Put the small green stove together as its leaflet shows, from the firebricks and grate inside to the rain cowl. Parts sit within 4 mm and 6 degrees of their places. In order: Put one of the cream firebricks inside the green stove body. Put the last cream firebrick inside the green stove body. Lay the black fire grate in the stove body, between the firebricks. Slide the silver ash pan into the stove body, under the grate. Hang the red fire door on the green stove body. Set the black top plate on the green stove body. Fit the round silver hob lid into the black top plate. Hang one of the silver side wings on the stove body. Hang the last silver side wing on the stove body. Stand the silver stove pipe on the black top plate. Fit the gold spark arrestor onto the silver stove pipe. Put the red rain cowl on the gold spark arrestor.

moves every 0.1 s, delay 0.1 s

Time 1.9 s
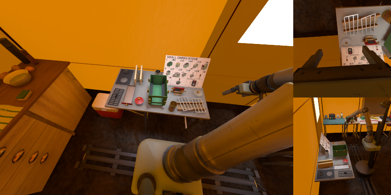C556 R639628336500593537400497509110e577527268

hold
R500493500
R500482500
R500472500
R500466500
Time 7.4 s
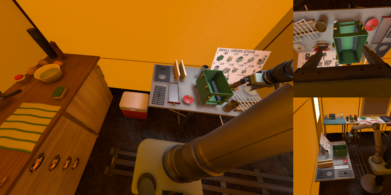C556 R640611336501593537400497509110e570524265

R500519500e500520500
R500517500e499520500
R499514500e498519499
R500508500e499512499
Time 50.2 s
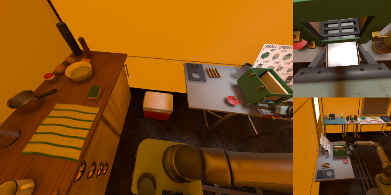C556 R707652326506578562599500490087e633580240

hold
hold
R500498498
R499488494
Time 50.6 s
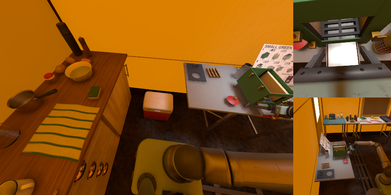C556 R707652326506578563599500490098e633581239

R499478488500500500460
R498479479500500500460
R497485470500500500460
R497492461500500500460
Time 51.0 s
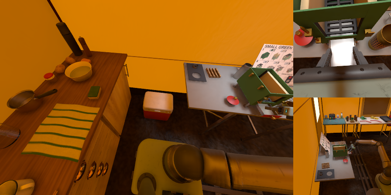C556 R706644319506578563599500490053e630576235

R496498456500500500462
R496503459
R497508468
R498518483
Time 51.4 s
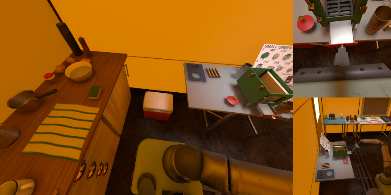C556 R705644301507578563599500489000e626572223

R500525496
R501519507
R501510514
R502503520
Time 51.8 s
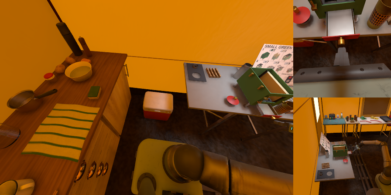C556 R704652301506578563599500490000e627576220

R503501525
R502500532
R502500535
R503500532
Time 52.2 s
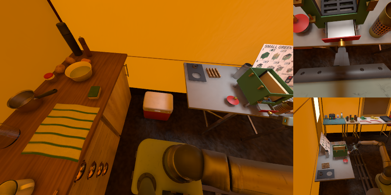C556 R705653310506578562599500490000e629577228

R503500525e506507516
R502499518
R501500512
R500500507
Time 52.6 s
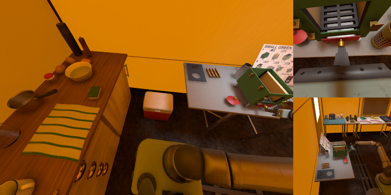C556 R707653322506578562599500490000e632580236

hold
hold
hold
R499490493
R498478486
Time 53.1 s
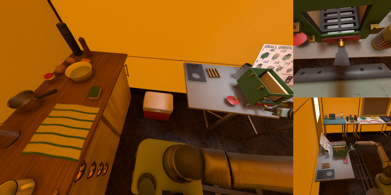C556 R707653323506578562599500490000e632580237

R498465488
R499459497
R500461500
R500470500
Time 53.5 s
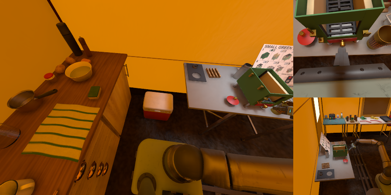C556 R706639319506578563599500490000e629572234

R500484500
R500495500
hold
hold
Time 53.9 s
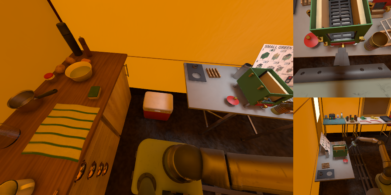C556 R706631319506578562599500490000e627569235

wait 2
R500501500
hold
R501501500
hold
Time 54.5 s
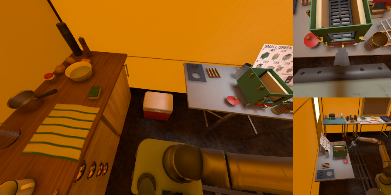C556 R706631319506578563599500490000e627569235

hold
hold
B499497500
B499489500
B501478500
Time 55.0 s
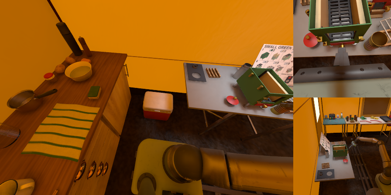C556 R706631319506578563599500490000e627569235

B500467500
B499457500
B500449500
R500501501 B500443500
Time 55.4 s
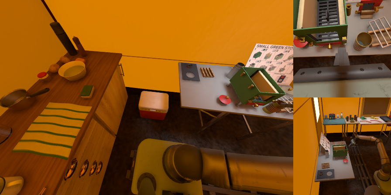C556 R706631319506578562599500489000e624569235

B499439500
B499437500
B500436500
B500439500
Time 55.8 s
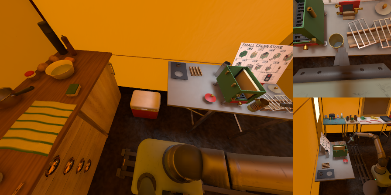C556 R706631319506578563599500490000e623569236

B500443500
B500450500
B499457500
B499466500
